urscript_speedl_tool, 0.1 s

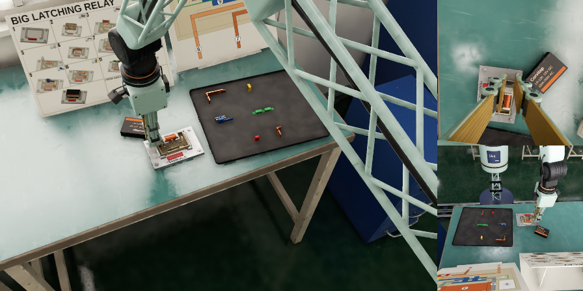R -166 919 704, 0 100 0, -40 0 92, 17. Camera 975, 2 81 59, 100 -2 0

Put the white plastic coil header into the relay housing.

speedl(in_tool([0.000, 0.001, 0.022, 0.00, 0.00, 0.00]), a=5)
rq_move(235)
